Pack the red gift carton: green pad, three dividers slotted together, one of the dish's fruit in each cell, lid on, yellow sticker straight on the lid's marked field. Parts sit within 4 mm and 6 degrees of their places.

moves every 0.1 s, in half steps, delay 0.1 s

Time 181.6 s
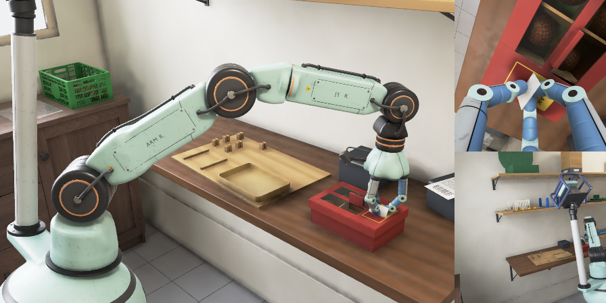C524 R579643496492600495575509565002t500488644i507504643m494503643e498569497

Rt500497501i503502502m497502502
Ri504503503m496503503
Rt500497499i504502501m496502501
Rt500497499i504503502m496503502
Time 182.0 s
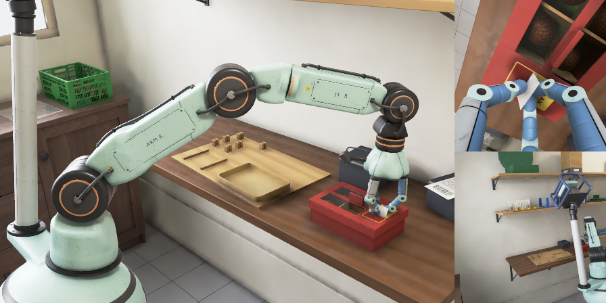C524 R579643496492600495575509565003t500487645i507504643m493503643e498569497

Rt500497499i504503502m496503502
Rt500496499i505503503m495503503
Rt500496500
Rt500496500
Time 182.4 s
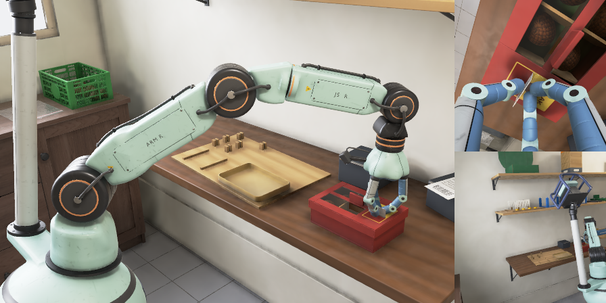C524 R579643496492600495575509565007t500482644i508504642m493504642e498569497

Rt500496500
hold
hold
R500506500
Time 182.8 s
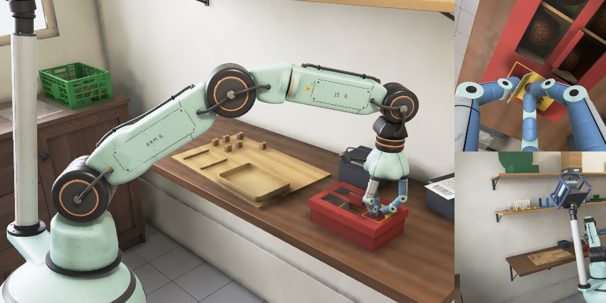C524 R579643496493600495575509565010t500478644i508504642m493503642e498569497

hold
hold
hold
hold
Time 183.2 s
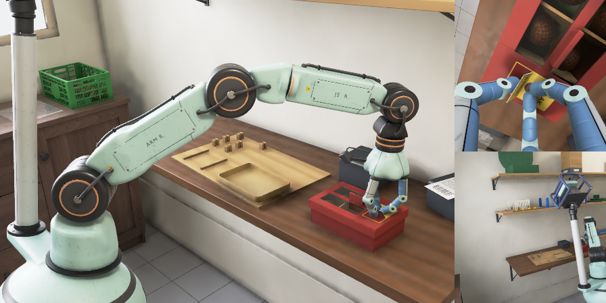C524 R579643496492600495575509565010t500477644i508504642m493503642e498569497

hold
Rt500492502i503502502m496502502
Ri504503503m495503503
Rt500493502i505503503m495503503
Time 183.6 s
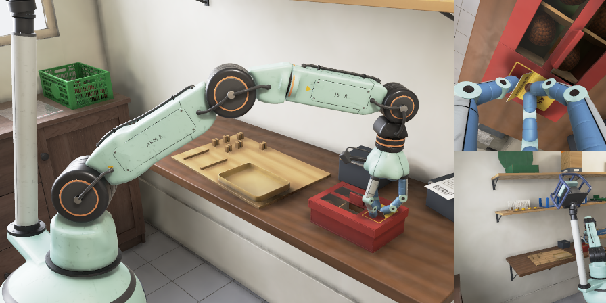C524 R579643496492600495575509565014t500473645i508504642m492504642e498569497

Rt500494500
Rt500495500
Rt500495500
hold
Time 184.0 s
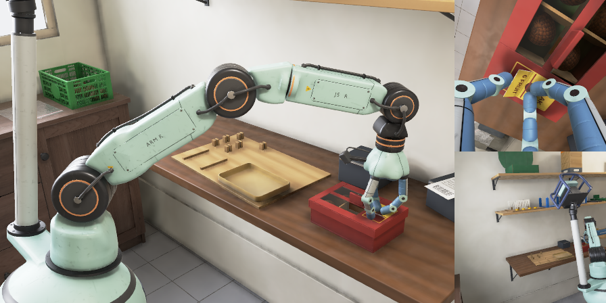C524 R579643496492600495575509565019t500465646i508504642m492504642e498569497

hold
R498498498
R495488495502502500500
R482488484t500496500i501500501m499500501
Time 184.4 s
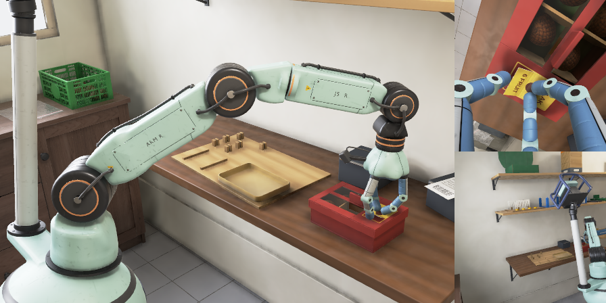C524 R578642495492600495576509565026t500464646i512506645m489506645e497568497

R468492475t500495500i498499500m502499500
R473496480t500494500
Rt500495500i497499500m503499500
Ri497499500m503499500
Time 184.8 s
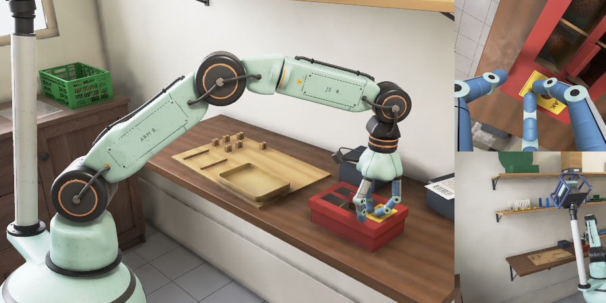C524 R574641491493600496576508565027t500458646i510506645m490505645e493562496

Rt500498501i497499500
R500500500m501499501
R500502500i499499501m500500501
R500508500i500500501
R500512498i501500501m499501501
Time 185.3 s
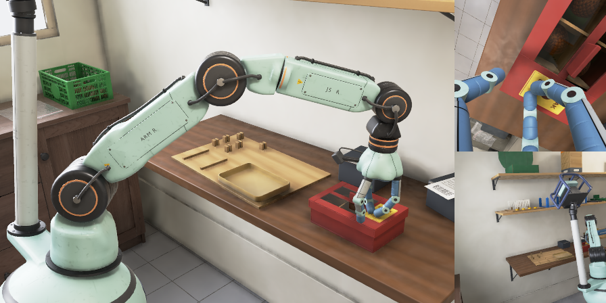C524 R574641491493600496576508565026t500456647i508505645m492504646e493562496

Rt500499500
Ri501501501
R500498500
R508492506m500500501
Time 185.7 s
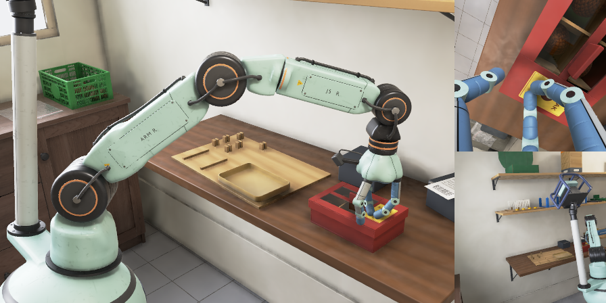C524 R574642491493600496576508565026t500455647i508505646m492504646e494563496

R538492530m500500501
R561498550
R545510537
R515514511
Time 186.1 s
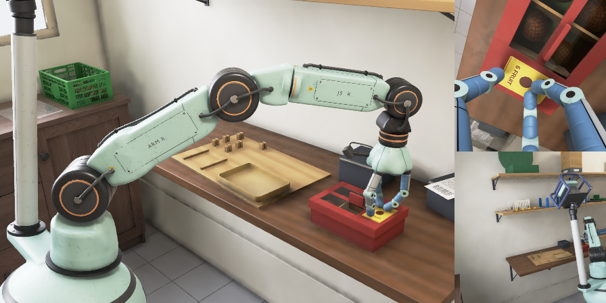C524 R583642499492600495576509565027t500455647i508505647m492504647e501574497

R500508500m499501500
Rm498502500
Ri501499501m498503501
Rm497504501
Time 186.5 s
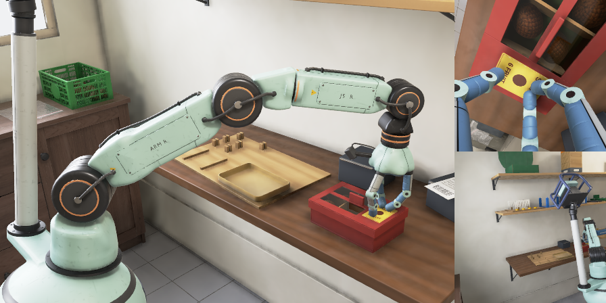C524 R583642499493600496576508565026t500455647i508505646m492504646e501575497

Rm497504502
Ri503500501m497504502
R500504498i502500501m498502501
R500492498i501500500m500501500
R498476498500500498500t500499500i501501500m499500500
R489452498500500492500t500491500i513508500m487507500
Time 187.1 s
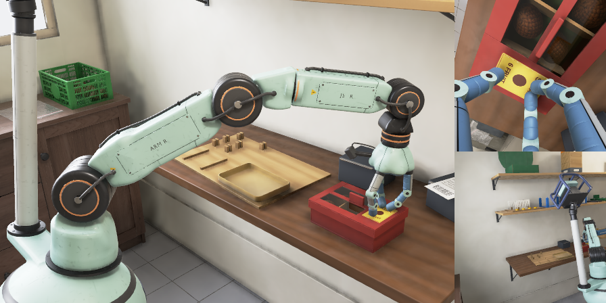C524 R583642499493600496576508565028t500455647i508504647m491506646e501575497

R477438499502500483500t500480500i533519500m468517500
R467436497504500472500t500485499m469517500
R458442497503500467500t500494500
R454442496502498465500t500504499i510506499
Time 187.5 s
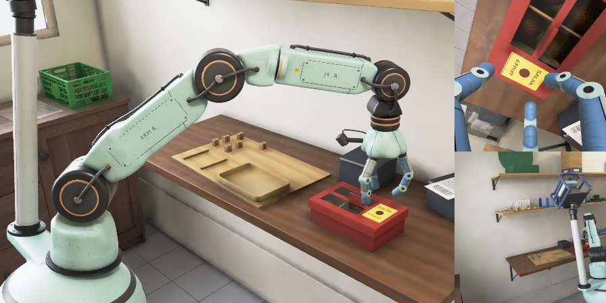C524 R578629498509600498576495565079t500438647i535520647m465520647e484551498

R454446496505498466500t500508500
R456448496505500466500t500509500
R458448495503500467500t500509500
R467460497503500475500
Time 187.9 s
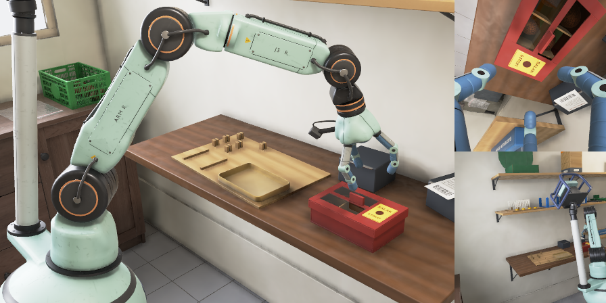C524 R570618498532595501572475565084t500446646i541524646m459524646e466537499

R477472499502500483500
R489488498500500492500
hold
hold
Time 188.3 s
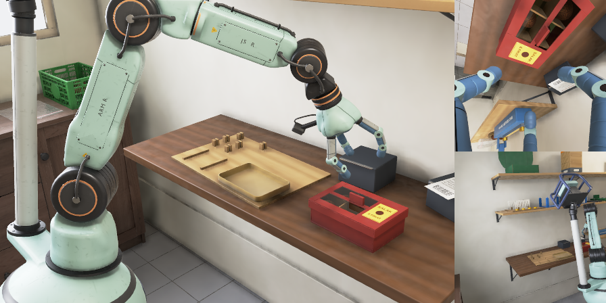C524 R565611497545589502567464565080t500451646i541524646m458524646e454531499

R500500500
hold
hold
hold
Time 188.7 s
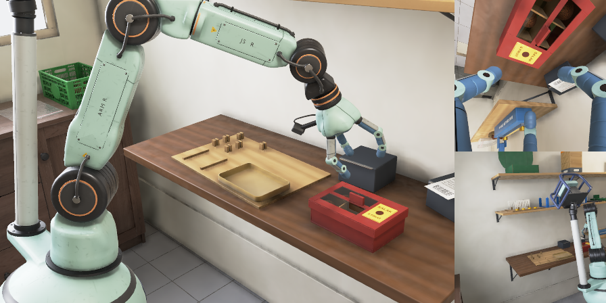C524 R565611497545589502567464565080t500451646i541524646m458524646e454531500

hold
hold
hold
hold
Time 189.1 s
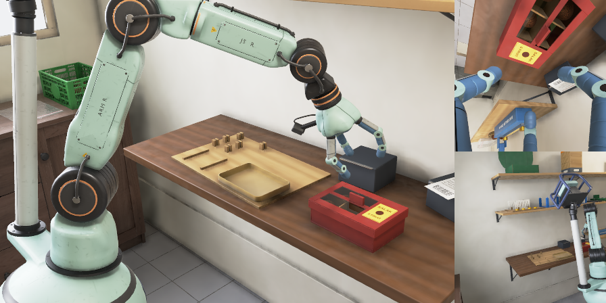C524 R565611497545589502568464565080t500451646i541524646m458524646e454531499

done
